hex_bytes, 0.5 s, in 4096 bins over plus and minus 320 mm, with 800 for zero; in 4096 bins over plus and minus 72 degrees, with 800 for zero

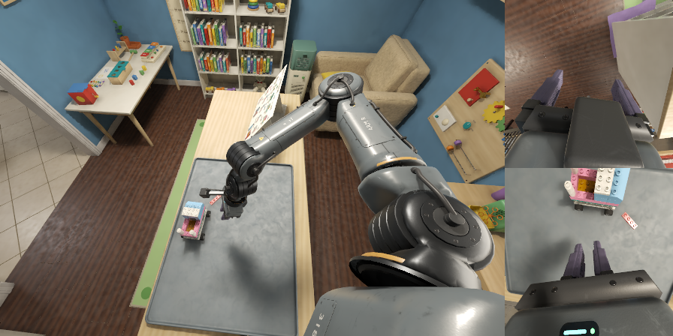R -97 647 219, -32 94 -7, -21 0 98, 20. L -390 729 -542, 0 100 0, 58 0 82, 94. Base. Head -55 58. Camera 827, 0 85 53, 100 0 0

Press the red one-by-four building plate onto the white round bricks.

84D99F9138BA87C63CAAF8008008008008008000007FE7FF800800800
